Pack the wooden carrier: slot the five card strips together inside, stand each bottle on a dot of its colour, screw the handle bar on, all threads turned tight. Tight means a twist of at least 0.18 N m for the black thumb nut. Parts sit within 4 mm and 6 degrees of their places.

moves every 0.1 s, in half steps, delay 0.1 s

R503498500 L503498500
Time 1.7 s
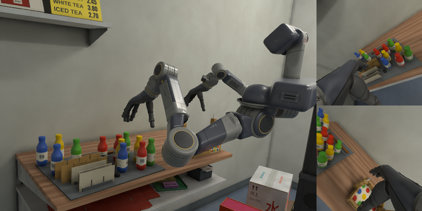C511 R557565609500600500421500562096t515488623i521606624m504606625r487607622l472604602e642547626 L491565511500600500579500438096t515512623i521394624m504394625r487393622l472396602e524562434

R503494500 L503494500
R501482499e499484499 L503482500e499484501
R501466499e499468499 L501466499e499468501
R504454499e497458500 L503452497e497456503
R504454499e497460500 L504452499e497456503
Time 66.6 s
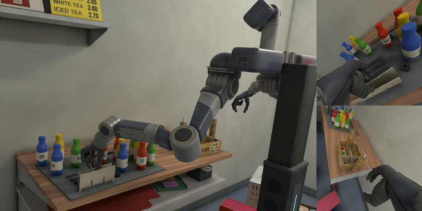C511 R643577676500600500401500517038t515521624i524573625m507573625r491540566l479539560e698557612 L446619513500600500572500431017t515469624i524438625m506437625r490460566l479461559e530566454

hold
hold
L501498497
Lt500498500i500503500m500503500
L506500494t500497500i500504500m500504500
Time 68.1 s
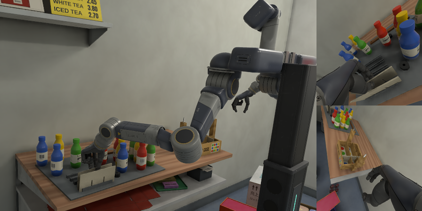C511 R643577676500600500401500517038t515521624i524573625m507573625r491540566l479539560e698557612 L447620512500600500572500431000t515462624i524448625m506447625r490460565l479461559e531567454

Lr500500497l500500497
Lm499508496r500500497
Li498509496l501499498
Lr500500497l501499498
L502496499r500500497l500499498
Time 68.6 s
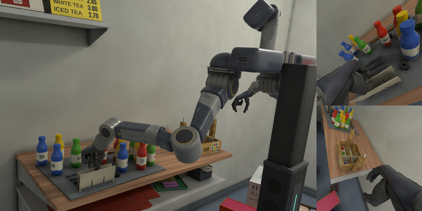C511 R643577676500600500401500517038t515521624i524573625m507573625r491540566l479539560e698557612 L447620512500600500572500431000t515461624i524449625m506448624r491460561l479460555e531567454

L502478496
L503456498i498508497r499499497l500500498
L511430509500504500500e488468482
L523414523497508499500l500499498
L540412538497514499500
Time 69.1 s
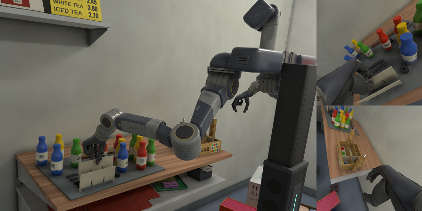C511 R643577676500600500401500517038t515521624i524573625m507573625r491540566l479539560e698557612 L449606515500600500570500429000t515461624i524448625m506448624r490459557l478459552e529561451

L552420554500520500500r500498499
L561432563500522500500e481474496
L567440569499524498500e474472500
L569448572499526498500e471476507
L570452574498526501500e467480515
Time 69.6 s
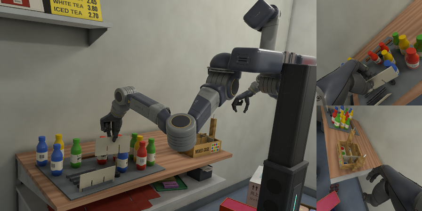C511 R643577676500600500401500517038t515521624i524573625m507573625r491540566l479539560e698557612 L465588532500600498554499416000t515461624i524448625m506448624r490458556l478458551e524554450

L573456574498526501500e463480520
L574460576499528498500e457480529
L574464576499528498500e452480536
L574466576499528498500e449478543
L574468576500528500500e449478553
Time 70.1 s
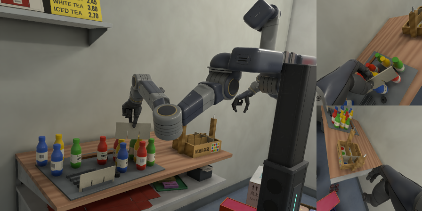C511 R643577676500600500401500517038t515521624i524573625m507573625r491540566l479539560e698558612 L485577553499600496530497405000t515461624i524448625m506448624r490458556l478458551e512548458

L575468577498528501500e446476560
L576470579497528499500e444474568
L575472577499528498500e449474579
L575474577500528500500e455474585
L575474577500528500500e460474591
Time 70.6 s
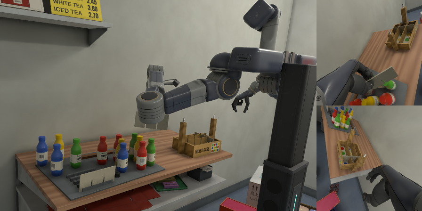C511 R643577676500600500401500517038t515521624i524573625m507573625r491540566l479539560e698557612 L506569575497600495504495400000t515461624i524448625m506448624r490458556l478458551e498541478

L575476577500528500500e467476599
L578478578500528500500e475472608
L578478578499528498500
L575480577499528498500
L575484577498528501500
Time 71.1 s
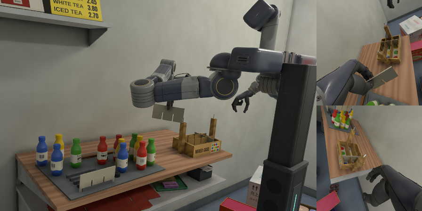C511 R643577676500600500401500517038t515521624i524573625m507573625r491540566l479539560e698557612 L524564595496600494480493402000t515461624i524448625m506448624r490458556l478458551e492535501

L578486578498528501500e511478608
L578490578500528500500e521480604
L578494578500528500500e532482606
L578498578500528500500e540492601
L576502579500530500500e549494599
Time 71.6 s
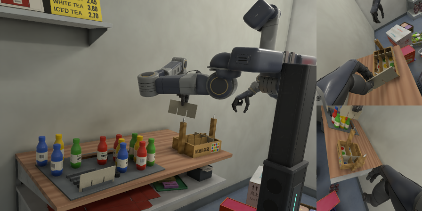C511 R643577676500600500401500517038t515521624i524573625m507573625r491540566l479539560e698557611 L547562620494600493452491413000t515461624i524448625m506448624r490458556l478458551e499529536

L575510577500530500500e556498592
L574520576500528500500e565504587
L572532572500526500500t502484494i497509496e570506581
L569546567500526500500e575512573
L561560560500522500500
